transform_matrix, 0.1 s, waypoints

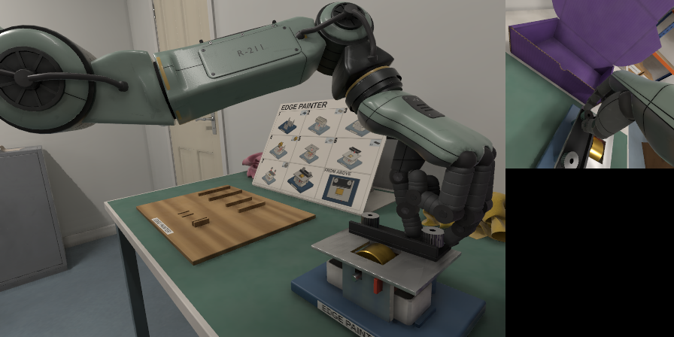R 673 -487 100, 0 2 -100, -15 -99 -2, 6, tips 15 38 149, 26 73 149, 9 53 84, -13 50 75. Camera 310 -566 251, 68 70 -20, 71 -70 -7
matrix: 0.989 -0.146 -0.003 0.673 -0.146 -0.989 0.024 -0.487 -0.006 -0.023 -1.000 0.100; gripper: 0.006; thumb: 0.015 0.038 0.149; index: 0.026 0.073 0.149; middle: 0.009 0.053 0.084; ring: -0.013 0.050 0.075

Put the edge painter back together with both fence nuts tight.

matrix: 0.989 -0.147 -0.010 0.672 -0.147 -0.989 0.025 -0.487 -0.014 -0.023 -1.000 0.101; gripper: 0.000; thumb: 0.024 0.051 0.145; index: 0.024 0.062 0.145
